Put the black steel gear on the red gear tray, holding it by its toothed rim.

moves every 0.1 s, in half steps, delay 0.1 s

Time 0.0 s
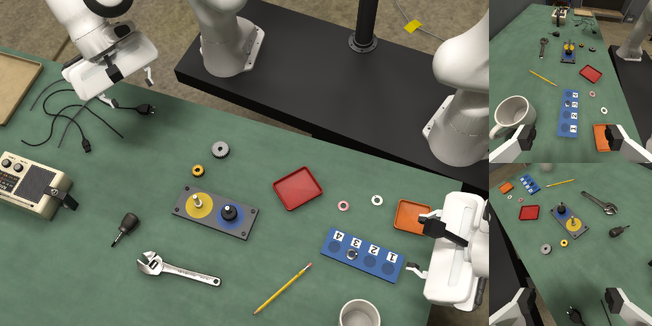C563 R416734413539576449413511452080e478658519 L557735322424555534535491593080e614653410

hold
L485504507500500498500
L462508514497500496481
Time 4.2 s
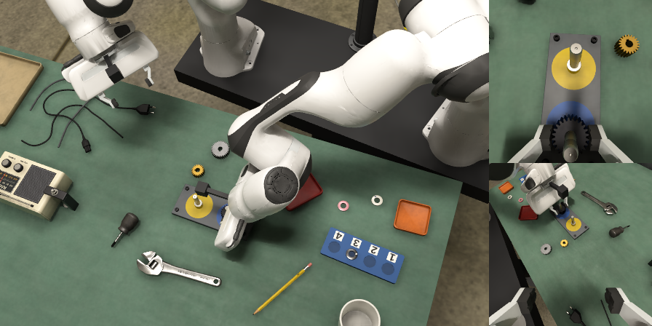C563 R416734413539576448413511452080e478658519 L463782359453587517533500594039e570671387

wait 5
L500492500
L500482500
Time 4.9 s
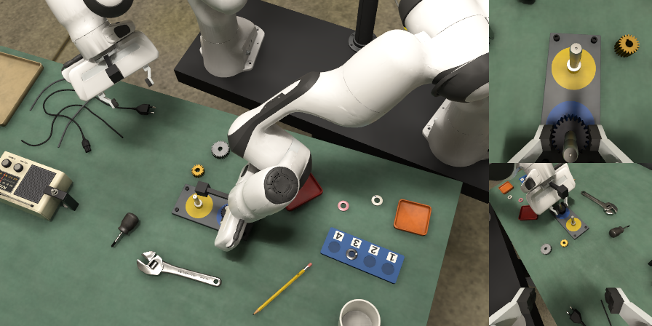C563 R416734413539576448413511452080e478658519 L463782359453587517533500594039e570671387

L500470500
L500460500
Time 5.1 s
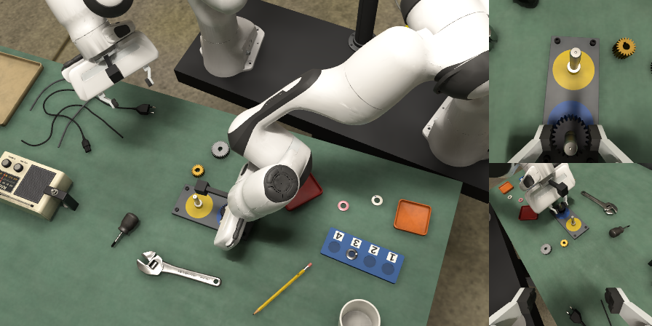C563 R416734413539576448413511452080e478658519 L463779359453586517533500594039e571670387

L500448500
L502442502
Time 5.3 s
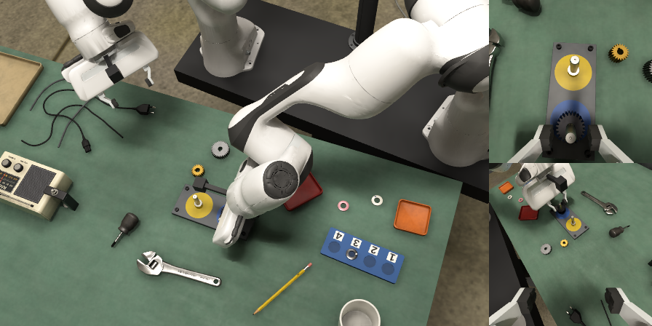C563 R416734413539576448413511452080e478658519 L463774359453586517533500594039e573669389

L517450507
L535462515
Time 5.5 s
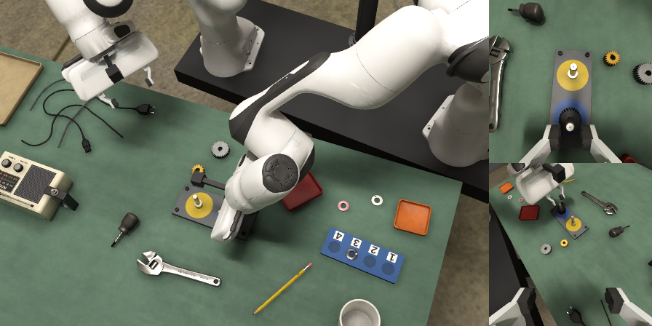C563 R416734413539576448413511452080e478658519 L463768359453586517533500594012e576666392

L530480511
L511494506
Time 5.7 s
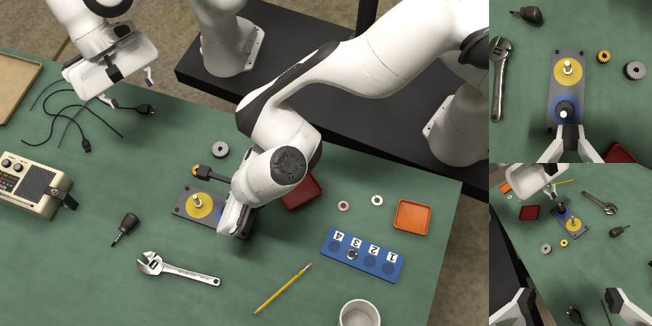C563 R416734413539576449413512452080e478658519 L468764361452586516533500594000e580663395

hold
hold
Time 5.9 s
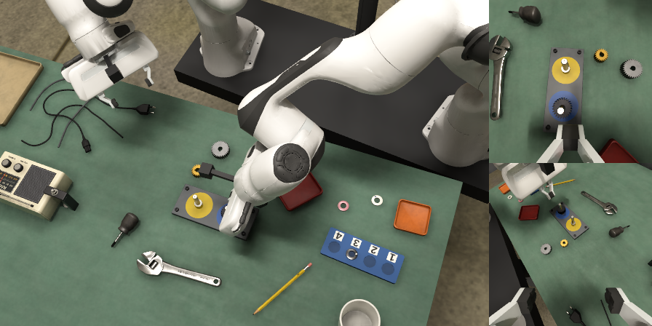C563 R416734413539576448413512452080e478658519 L468764361453586517533500594000e581662396

L482516491500500500540
L469530481500500500540
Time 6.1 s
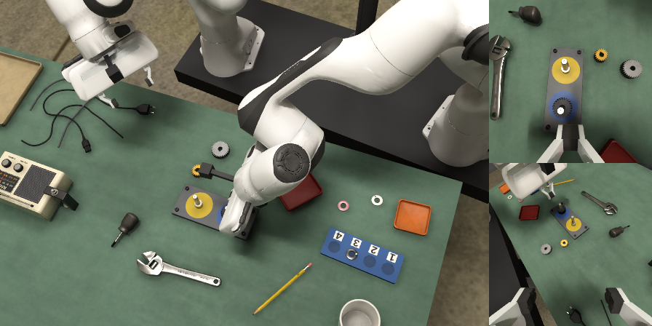C563 R416734413539576448413511452080e478658519 L468764361453586517533500594000e581662396

L477526485502500500540
L493506495500500500540
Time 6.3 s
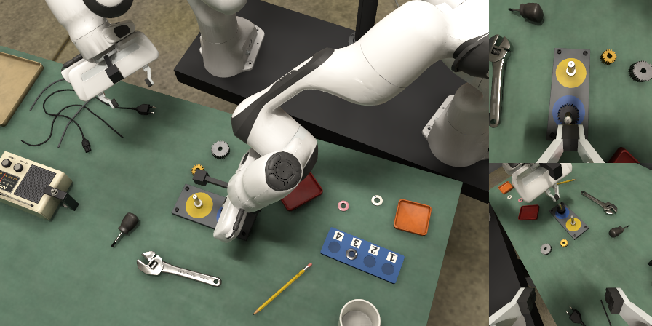C563 R416734413539576449413511452080e478658519 L464769359453587517533499594000e577665393

L498498500498500500540
L500500500500500500540
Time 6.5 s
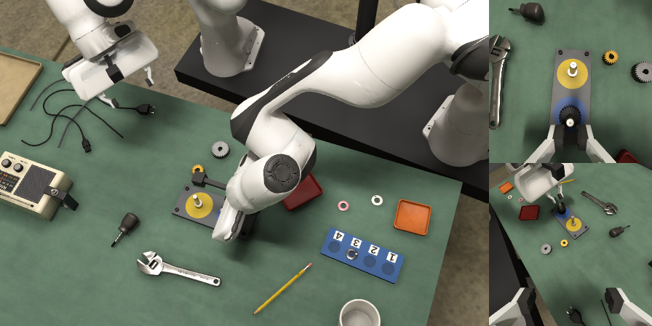C563 R416734413539576448413511452080e478658519 L464768359453587517533500594025e576665392

L502500500500500500525
hold
